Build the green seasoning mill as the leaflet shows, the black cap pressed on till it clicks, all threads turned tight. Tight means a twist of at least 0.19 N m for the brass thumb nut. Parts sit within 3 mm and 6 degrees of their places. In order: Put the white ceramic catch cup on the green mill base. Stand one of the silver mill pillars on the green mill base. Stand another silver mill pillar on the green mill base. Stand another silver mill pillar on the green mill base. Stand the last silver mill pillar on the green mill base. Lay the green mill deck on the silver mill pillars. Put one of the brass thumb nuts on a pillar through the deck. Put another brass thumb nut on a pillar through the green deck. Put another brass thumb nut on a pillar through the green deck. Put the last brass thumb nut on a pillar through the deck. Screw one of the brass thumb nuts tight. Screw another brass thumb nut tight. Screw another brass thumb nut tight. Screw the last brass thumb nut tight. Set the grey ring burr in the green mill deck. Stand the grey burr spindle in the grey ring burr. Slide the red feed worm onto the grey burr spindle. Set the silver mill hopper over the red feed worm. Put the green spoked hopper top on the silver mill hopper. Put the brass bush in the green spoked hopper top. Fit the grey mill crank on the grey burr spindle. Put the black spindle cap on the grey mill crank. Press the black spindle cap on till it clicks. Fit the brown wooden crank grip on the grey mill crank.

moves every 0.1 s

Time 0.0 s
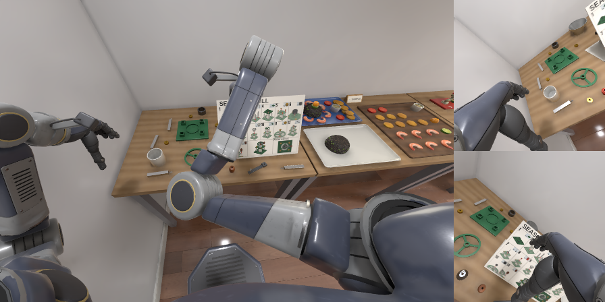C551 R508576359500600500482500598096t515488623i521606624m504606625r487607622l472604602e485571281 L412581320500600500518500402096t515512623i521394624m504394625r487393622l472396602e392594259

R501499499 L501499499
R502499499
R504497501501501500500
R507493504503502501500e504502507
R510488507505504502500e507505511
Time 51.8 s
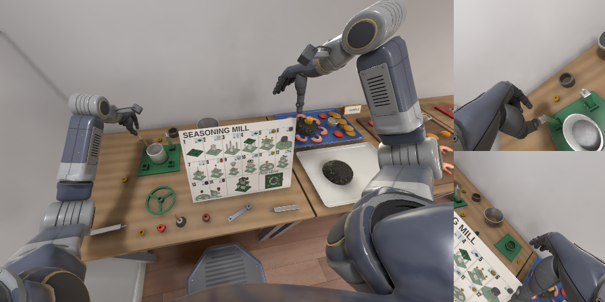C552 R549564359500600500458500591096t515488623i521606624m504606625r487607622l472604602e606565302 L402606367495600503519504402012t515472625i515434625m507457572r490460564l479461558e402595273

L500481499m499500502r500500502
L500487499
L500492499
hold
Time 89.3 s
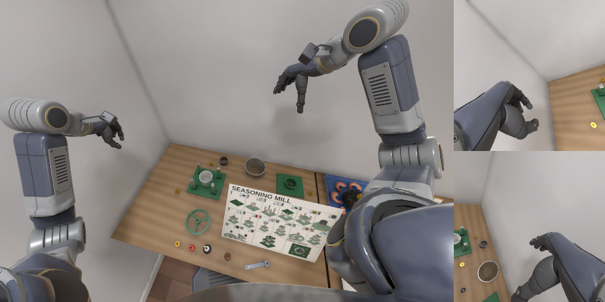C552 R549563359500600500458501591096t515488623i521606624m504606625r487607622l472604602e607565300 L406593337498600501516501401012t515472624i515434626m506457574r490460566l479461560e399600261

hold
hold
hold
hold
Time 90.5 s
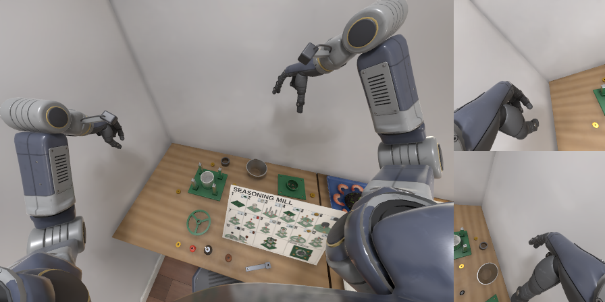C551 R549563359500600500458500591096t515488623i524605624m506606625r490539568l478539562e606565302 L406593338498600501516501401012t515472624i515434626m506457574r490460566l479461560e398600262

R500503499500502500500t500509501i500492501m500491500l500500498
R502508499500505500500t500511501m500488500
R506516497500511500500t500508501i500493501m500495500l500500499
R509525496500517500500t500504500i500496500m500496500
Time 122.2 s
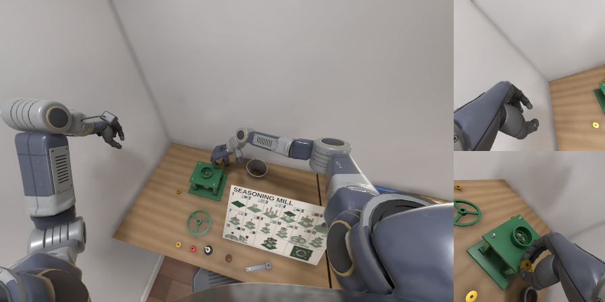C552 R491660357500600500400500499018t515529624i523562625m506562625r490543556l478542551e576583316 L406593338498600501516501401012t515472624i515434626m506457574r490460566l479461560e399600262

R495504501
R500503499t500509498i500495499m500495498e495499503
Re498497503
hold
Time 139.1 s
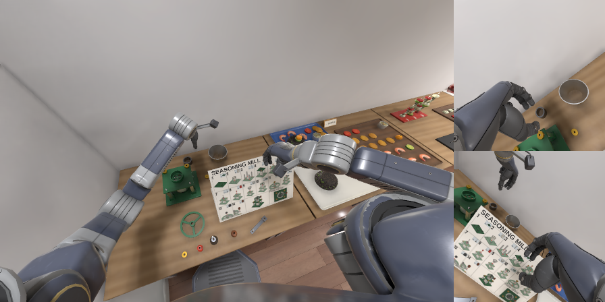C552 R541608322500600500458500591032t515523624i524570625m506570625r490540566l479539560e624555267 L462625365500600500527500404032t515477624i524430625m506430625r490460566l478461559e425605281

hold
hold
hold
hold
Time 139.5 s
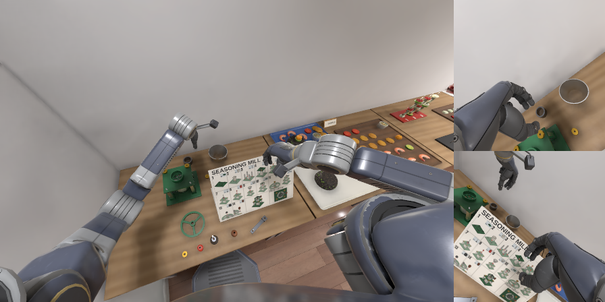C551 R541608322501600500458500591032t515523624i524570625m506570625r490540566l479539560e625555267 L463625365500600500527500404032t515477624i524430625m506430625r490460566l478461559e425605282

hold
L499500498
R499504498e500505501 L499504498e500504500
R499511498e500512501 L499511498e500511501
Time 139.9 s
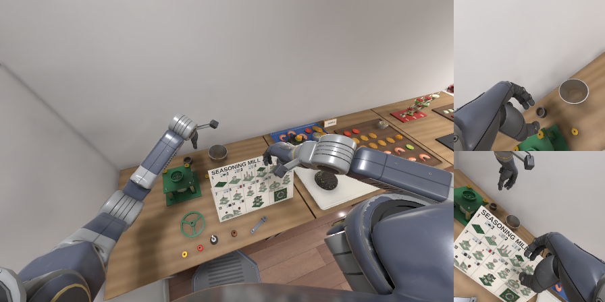C551 R541608322501600500458500591032t515523624i524570625m506570625r490540566l479539560e624555267 L462625365500600501527500404032t515477624i524430625m506430625r490460566l478461559e425605281

R499517499e500518502 L499518499e500518501
R499523499e500523502 L499523499e501522500
R499526499e500525501 L499525499e501523499
R499524499e500524501 L500524499e500522499
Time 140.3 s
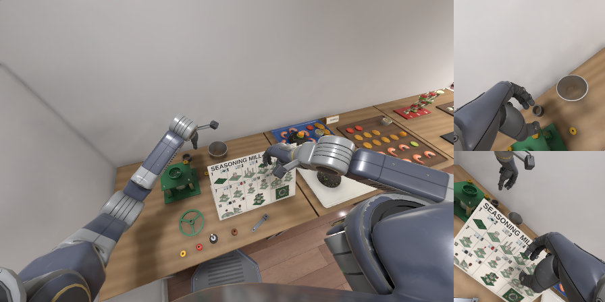C551 R541610322501600500458500591032t515523624i524570625m506570625r490540566l479539560e625556267 L462627365500600500527500404032t515477624i524430625m506430625r490460566l478461559e425605281

R499521498e500522501 L499521498e500520500
R499519498e500520501 L499519498e500520500
R499518498e500520501 L499519498e500520501
R499519499e500521501 L500520499e500520501
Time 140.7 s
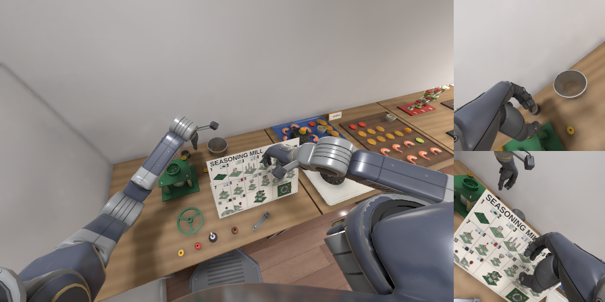C551 R541610322501600500458500591032t515523624i524570625m506570625r490540566l479539560e625556267 L462627365500600500527500404032t515477624i524430625m506430625r490460566l478461559e425605281

R499520499e500521501 L499520499e500520501
R500520499e500521502 L499520499e500520501
R500520499e500520501 L499519499e500520501
R499517499e500518502 L499517499e501519502
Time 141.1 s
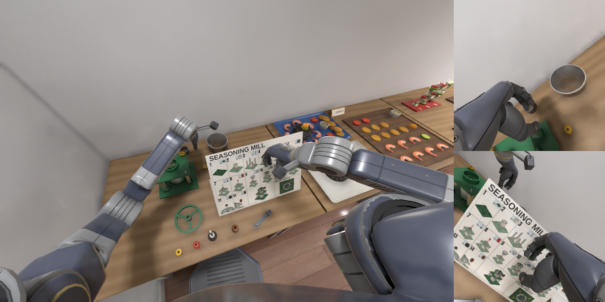C551 R541610322501600500458500591032t515523624i524570625m506570625r490540566l479539560e625556267 L462627365500600500527500404032t515477624i524430625m506430625r490460566l478461559e425605281

R499512498e500514502 L500512498e500517503
R499506498 L500505498
hold
hold
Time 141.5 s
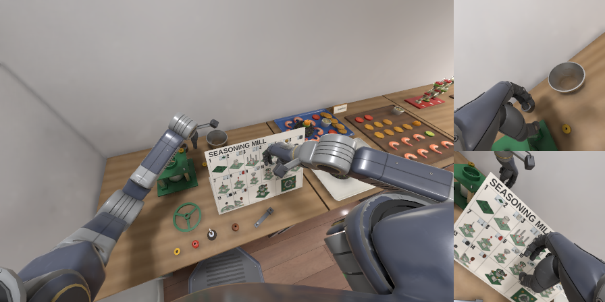C552 R541608322501600500458500591032t515523624i524570625m506570625r490540566l479539560e625554267 L463625365500600501527500404032t515477624i524430625m506430625r490460566l478461559e425605282

hold
hold
L493500500500502500500t500502500i500497500m500497500
L486500502500504500500
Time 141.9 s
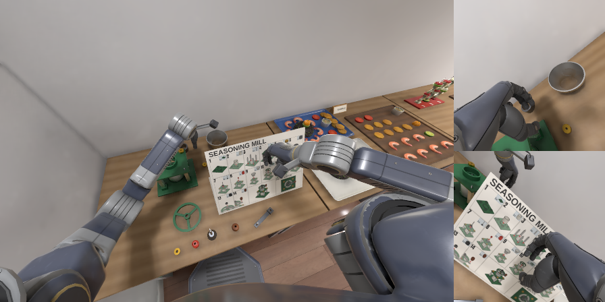C551 R541608322501600500458500591032t515523624i524570625m506570625r490540566l479539560e624555267 L462625366500600500526500403033t515477624i524430625m506429625r490460566l478461559e425605281

L477500503500507500500t500502500
L469500504500511500500
L462500505500513500500
L458500507500514499500
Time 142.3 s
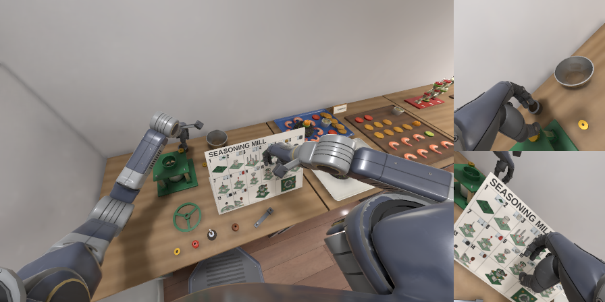C551 R541608322501600500458500591032t515523624i524570625m506570625r490540566l479539560e625555267 L451625367500600500514500401037t515479624i524427625m506427625r490460566l478461559e418605277

L459504507500515499500
L463509506501514500500
L469518504501514500500
L475527503500514500500e490500493
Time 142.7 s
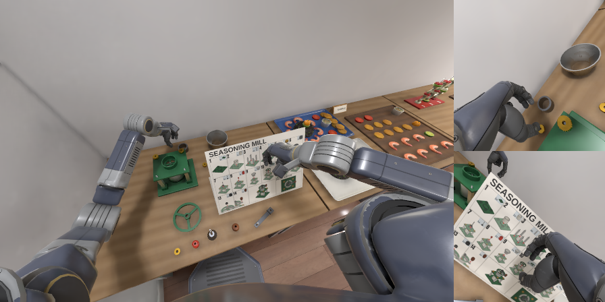C551 R541608322501600500458500591032t515523624i524570625m506570625r490540566l479539560e625555267 L433630371501600500490500401037t515479624i524427625m506427625r490460566l478461559e412605273

L478534503500514501500e493500495
L480538503501514501500e497500497
L484536502501513500500
L486531501500511500500
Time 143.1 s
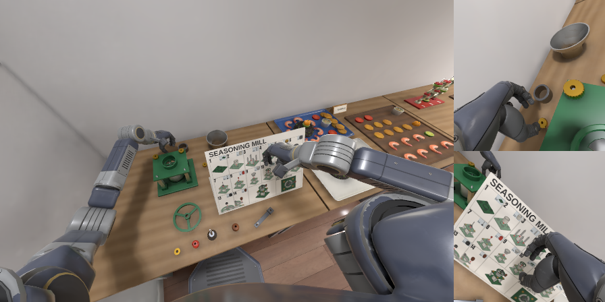C551 R541608322501600500458500591032t515523624i524570625m506570625r490540566l479539560e625555267 L425646372500600500469500405037t515479624i524427625m506427625r490460566l478461559e411605271

L490521500500508500500
L494512500501505500500
L498505500501503500500
L499501499
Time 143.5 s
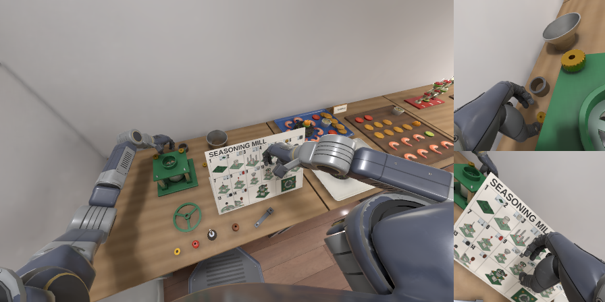C551 R541608322501600500458500591032t515523624i524570625m506570625r490540566l479539560e625555267 L422652373500600500461501408037t515479624i524427625m506427625r490460566l478461559e411604272

hold
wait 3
L501500499
L502500499
hold
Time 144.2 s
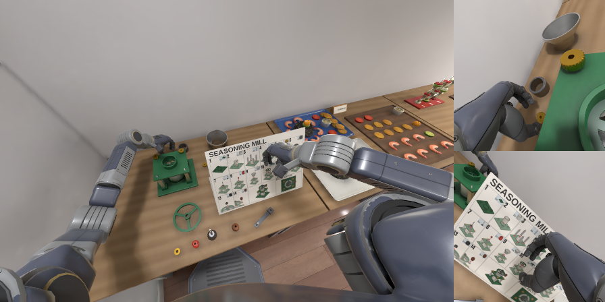C551 R541608322501600500458500591032t515523624i524570625m506570625r490540566l479539560e625555267 L422653373500600500461501408037t515479624i524427625m506427625r490460566l478461559e411604272

hold
hold
L500502498
L500506498
L500511498499500501500
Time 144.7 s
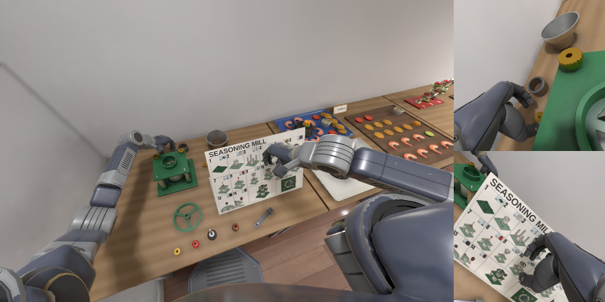C551 R541608322501600500458500591032t515523624i524570625m506570625r490540566l479539560e625555267 L422653373500600500461501408037t515479624i524427625m506427625r490460566l478461559e411605272

L500514498
R500499499 L500515498
L499514498
L500510498
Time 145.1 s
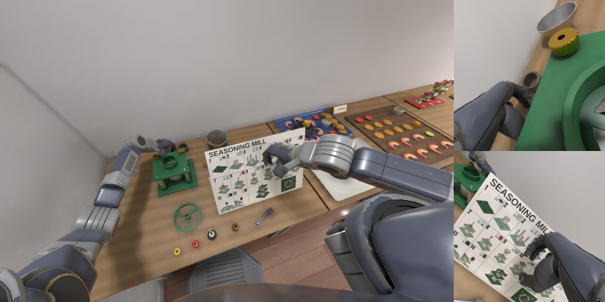C551 R541608322501600500458500591032t515523624i524570625m506570625r490540566l479539560e625555267 L422660372500600499461499408037t515479624i524427625m506427625r490460566l478461559e413606272

L500505499
L500502499
hold
hold
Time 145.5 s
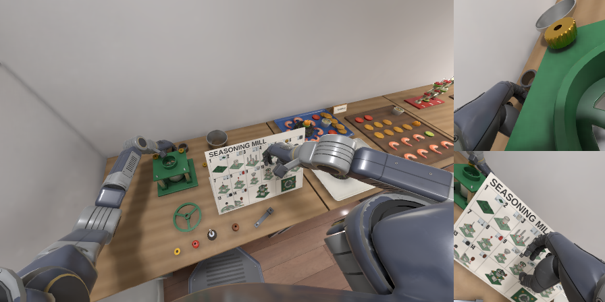C551 R541608322501600500458500591032t515523624i524570625m506570625r490540566l479539560e625555267 L422662372500600499461499408037t515479624i524427625m506427625r490460566l478461559e413606272

L500495499
L500489499
L499482499
L500478499
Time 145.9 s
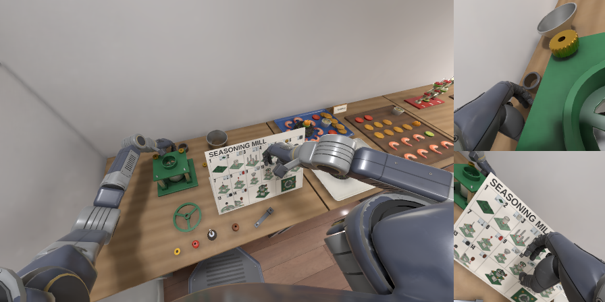C551 R541608322501600500458500591032t515523624i524570625m506570625r490540566l479539560e625555267 L422658372499600500461499408037t515479624i524427625m506427625r490460566l478461559e412605272

L500481499
L499487499
L499493499
L500497499
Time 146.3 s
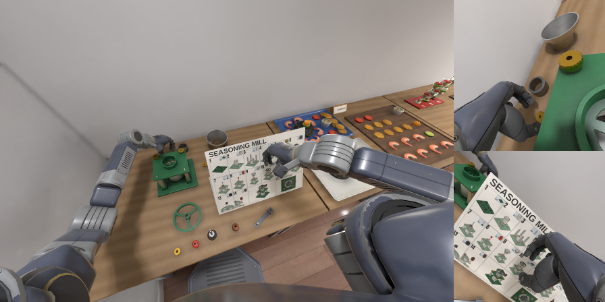C551 R541608322501600500458500591032t515523624i524570625m506570625r490540566l479539560e625555267 L422652372499600500461499408037t515479624i524427625m506427625r490460566l478461559e411605272

hold
hold
L500503499
L500507499
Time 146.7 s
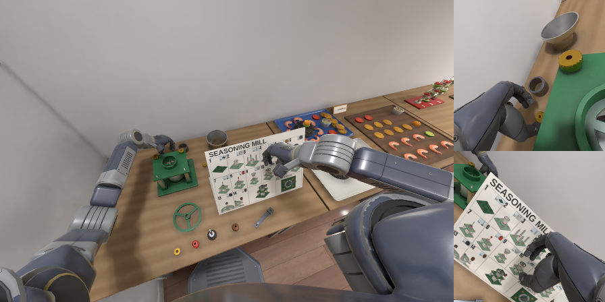C551 R541608322501600500458500591032t515523624i524570625m506570625r490540566l479539560e625555267 L422653372500600499461499408037t515479624i524427625m506427625r490460566l478461559e411605272

L500512499
L500516499
L500516499
L500515498
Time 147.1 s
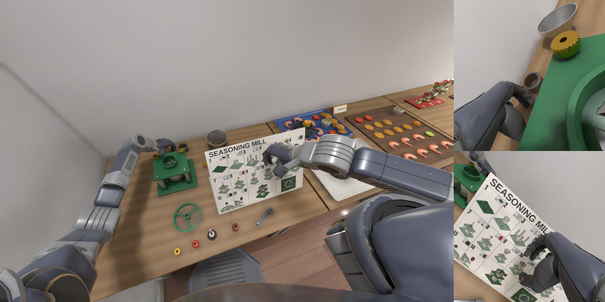C551 R541608322501600500458500591032t515523624i524570625m506570625r490540566l479539560e625555267 L422660372500600499461499408037t515479624i524427625m506427625r490460566l478461559e413606272

L500510498
L500505499
hold
L500500499
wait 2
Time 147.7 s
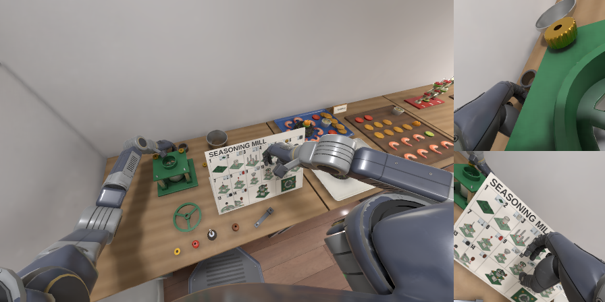C551 R541608322501600500458500591032t515523624i524570625m506570625r490540566l479539560e625555267 L422662372500600500461499408037t515479624i524427625m506427625r490460566l478461559e414606272

L499495499
L499489499
L500482499e493496500
L500478498e492495500
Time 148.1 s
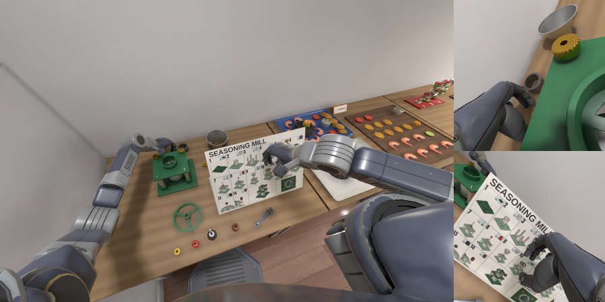C551 R541608322501600500458500591032t515523624i524570625m506570625r490540566l479539560e625554267 L422657372499600500461500408037t515479624i524427625m506427625r490460566l478461559e412605272

L500481498
L500487499
L500494499
hold
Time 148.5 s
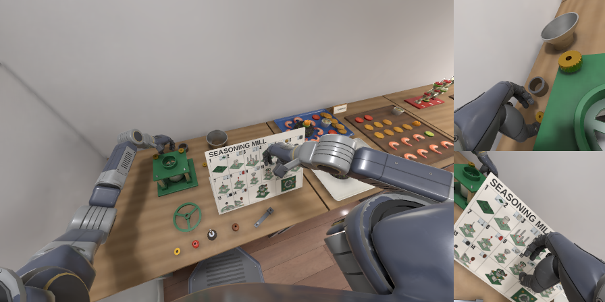C551 R541608322501600500458500591032t515523624i524570625m506570625r490540566l479539560e625555267 L422652372499600500461499408037t515479624i524427625m506427625r490460566l478461559e411604272

L500499499
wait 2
L500502499501501499500
L500506499
L500512499
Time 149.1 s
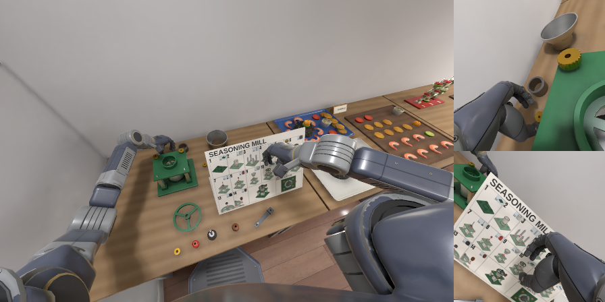C551 R541608322501600500458500591032t515523624i524570625m506570625r490540566l479539560e625555267 L422653372500600500460500408037t515479624i524427625m506427625r490460566l478461559e411605272

L500515500
L500516500
L499514499
L499510498
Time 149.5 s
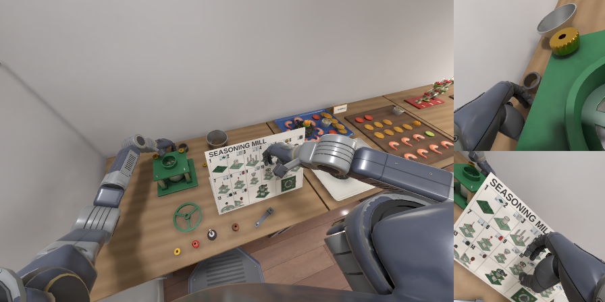C551 R541608322501600500458500591032t515523624i524570625m506570625r490540566l479539560e625555267 L422660372500600500460500408037t515479624i524427625m506427625r490460566l478461559e413605272

L500505498
hold
L500500499
hold
hold
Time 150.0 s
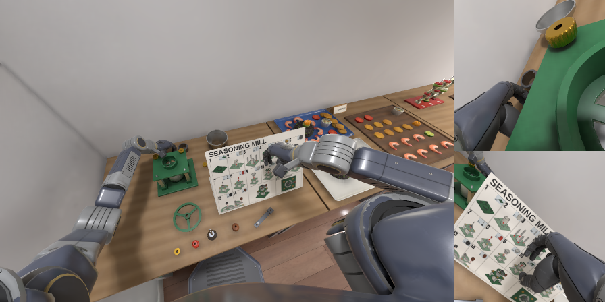C551 R541608322501600500458500591032t515523624i524570625m506570625r490540566l479539560e625555267 L422662372500600500460500408037t515479624i524427625m506427625r490460566l478461559e413606272

L500494499
L500489499
L500483499
L500479499
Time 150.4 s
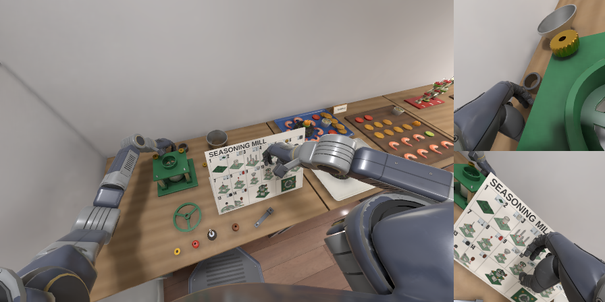C551 R541608322501600500458500591032t515523624i524570625m506570625r490540566l479539560e625555267 L422658372500600500460501408037t515479624i524427625m506427625r490460566l478461559e412605272

L499481499
L499486499
hold
L500497499
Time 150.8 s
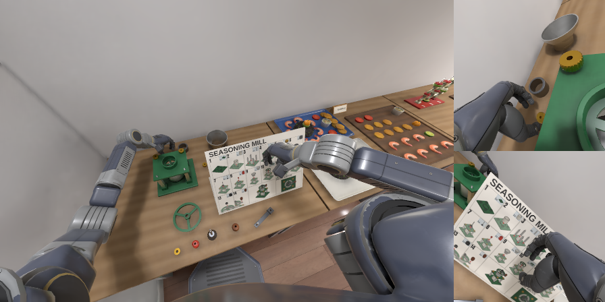C551 R541608322501600500458500591032t515523624i524570625m506570625r490540566l479539560e625555267 L422652372500600500460500408037t515479624i524427625m506427625r490460566l478461559e411605272

hold
hold
L500503498
L500507498
L500513499500499500500
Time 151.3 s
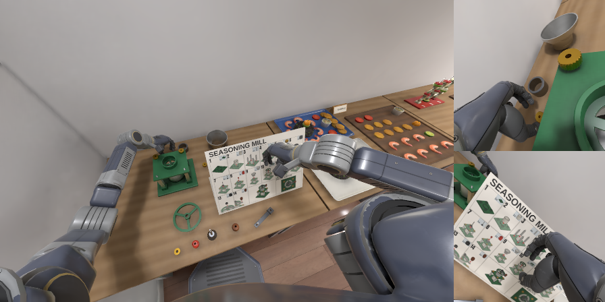C551 R541608322501600500458500591032t515523624i524570625m506570625r490540566l479539560e625555267 L422653372500600500460500408037t515479624i524427625m506427625r490460566l478461559e412605272

L500516499
L500517498
L500515499
L500510499
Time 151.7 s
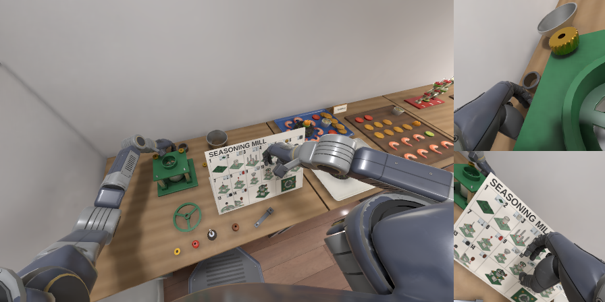C551 R541608322501600500458500591032t515523624i524570625m506570625r490540566l479539560e625555267 L422660372500600500461500408037t515479624i524427625m506427625r490460566l478461559e413606272

L500505499
hold
hold
hold
hold
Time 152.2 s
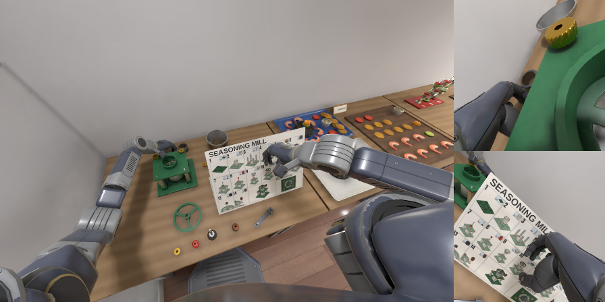C551 R541608322501600500458500591032t515523624i524570625m506570625r490540566l479539560e625555267 L422662372500600500461500408037t515479624i524427625m506427625r490460566l478461559e414606272

L500495499
L500490499e495496500
L499483498
L500478498
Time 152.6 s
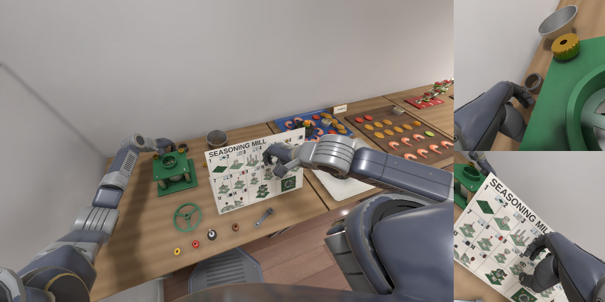C551 R541608322501600500458500591032t515523624i524570625m506570625r490540566l479539560e625555267 L422658372500600500461500408037t515479624i524427625m506427625r490460566l478461559e412605272

L500481499
L500487499
L500493499
hold
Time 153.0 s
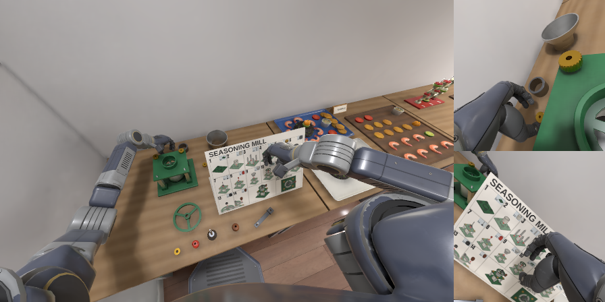C551 R541608322501600500458500591032t515523624i524570625m506570625r490540566l479539560e625555267 L422652372500600500461500408037t515479624i524427625m506427625r490460566l478461559e411605272

hold
hold
L500502499
L500506499
L500512499
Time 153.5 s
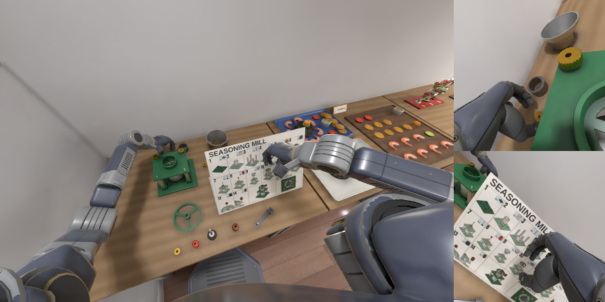C551 R541608322501600500458500591032t515523624i524570625m506570625r490540566l479539560e625555267 L422654372500600500461500408037t515479624i524427625m506427625r490460566l478461559e411605272

L500516499
L500516499
L499514499500500501500
L499510499
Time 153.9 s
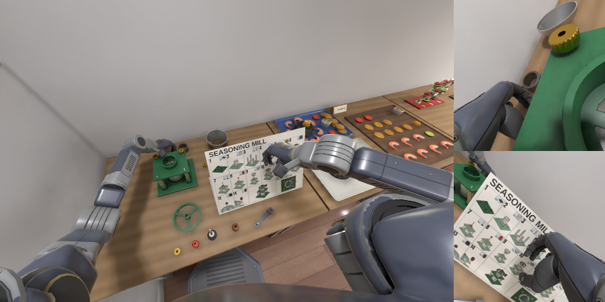C551 R541608322501600500458500591032t515523624i524570625m506570625r490540566l479539560e625555267 L422661372500600500461500408037t515479624i524427625m506427625r490460566l478461559e413606272

L500506498
hold
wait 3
Lt500495500i500504500m500504500
Li500505500m500505500
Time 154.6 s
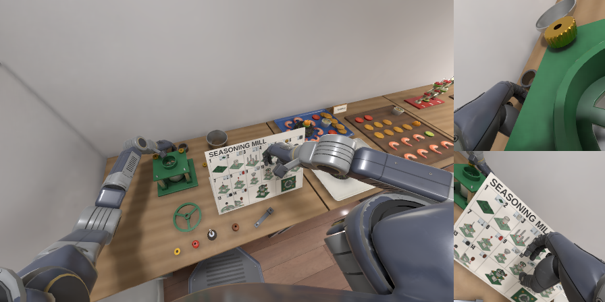C551 R541608322501600500458500591032t515523624i524570625m506570625r490540566l479539560e625555267 L422662372499600500461500408036t515478624i524428625m506427625r490460566l478461559e413606272

Lt500495500m500505500
Lt500495500i500505500m500505500
Lt500496500i500505500m500505500
Lt500496500i500505500m500505500
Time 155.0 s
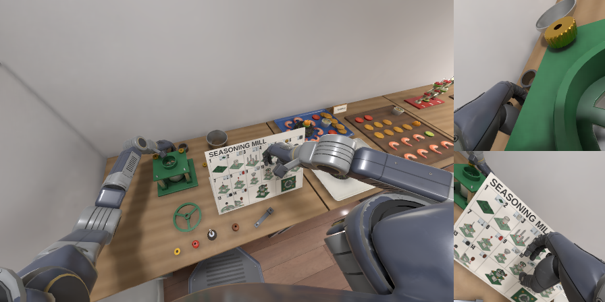C551 R541608322501600500458500591032t515523624i524570625m506570625r490540566l479539560e625555267 L422662372499600500461500408023t515472624i524434625m506434625r490460566l478461559e413606272

Lt500496500i500505500m500505500
Lt500501500i500499500m500506500
Lt500495499i500502499m500502499r500500499
Lt501489497i499504499m500503498r500500497l501500498
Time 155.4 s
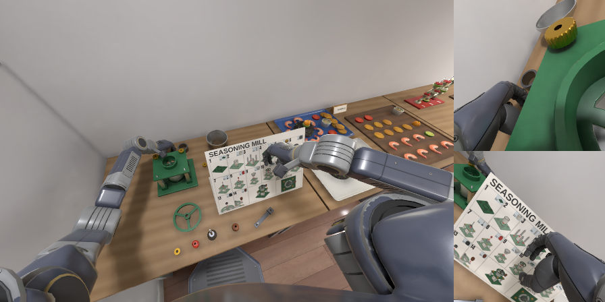C551 R541608322501600500458500591032t515523624i524570625m506570625r490540566l479539560e625555267 L422662372499600500461500408021t515472625i524436625m506438626r490460566l478461559e413606272

L500499499t501487497i499505499
L500496499t501491497i499504499r500500497l501500497
L500491499t501491497i499505498m500504498r500500497
L500482499l500500498
